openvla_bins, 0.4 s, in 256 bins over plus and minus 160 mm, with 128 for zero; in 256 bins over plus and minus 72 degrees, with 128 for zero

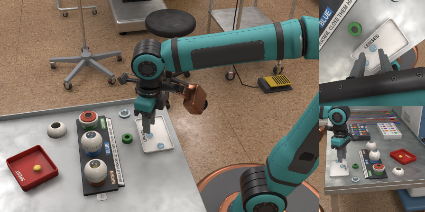R -30 55 1106, -2 78 63, 30 -60 74, 31. Camera 1655, 1 -78 -63

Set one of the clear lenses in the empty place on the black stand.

127 129 129 128 128 128 72
